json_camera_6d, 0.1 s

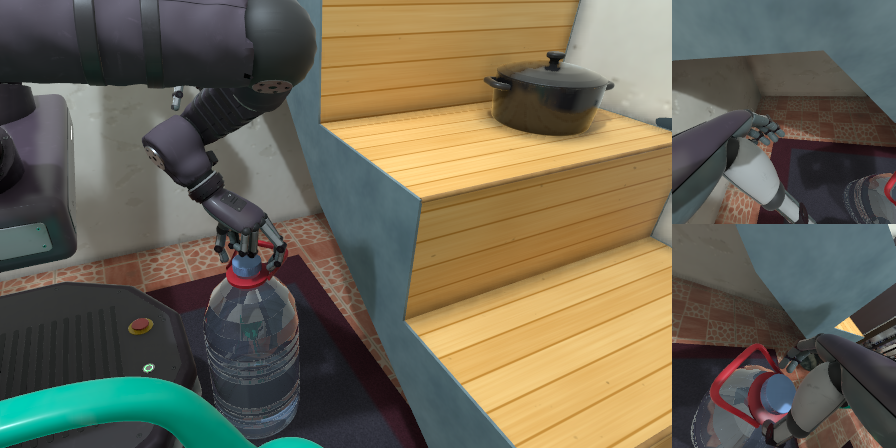R -169 66 876, -3 86 52, 98 13 -16, 76, tips 12 -1 139, 24 88 140, 7 91 140, -9 34 64, -23 34 57. L -299 -262 1020, 17 98 13, -57 21 -80, 114, tips 15 24 137, 21 -109 141, 4 -109 141, -13 -110 136, -28 -111 118. Camera 501, 3 -86 -52
{"right": {"position": [-0.169, 0.066, 0.876], "rotation": [0.199, -0.502, 0.842, 0.980, 0.128, -0.155], "gripper": 0.076, "thumb": [0.012, -0.001, 0.139], "index": [0.024, 0.088, 0.140], "middle": [0.007, 0.091, 0.140], "ring": [-0.009, 0.034, 0.064], "little": [-0.023, 0.034, 0.057]}, "left": {"position": [-0.299, -0.262, 1.020], "rotation": [0.806, -0.056, -0.589, -0.568, 0.206, -0.797], "gripper": 0.114, "thumb": [0.015, 0.024, 0.137], "index": [0.021, -0.109, 0.141], "middle": [0.004, -0.109, 0.141], "ring": [-0.013, -0.110, 0.136], "little": [-0.028, -0.111, 0.118]}}

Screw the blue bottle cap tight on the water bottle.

{"right": {"position": [-0.170, 0.067, 0.873], "rotation": [-0.100, -0.517, 0.850, 0.994, -0.026, 0.102], "gripper": 0.072, "thumb": [0.015, -0.001, 0.140], "index": [0.024, 0.086, 0.141], "middle": [0.007, 0.085, 0.141], "ring": [-0.009, 0.033, 0.069], "little": [-0.022, 0.032, 0.062]}, "left": {"position": [-0.299, -0.262, 1.021], "rotation": [0.806, -0.055, -0.589, -0.568, 0.208, -0.796], "gripper": 0.114, "thumb": [0.015, 0.024, 0.137], "index": [0.021, -0.109, 0.141], "middle": [0.004, -0.109, 0.141], "ring": [-0.013, -0.110, 0.136], "little": [-0.028, -0.111, 0.118]}}
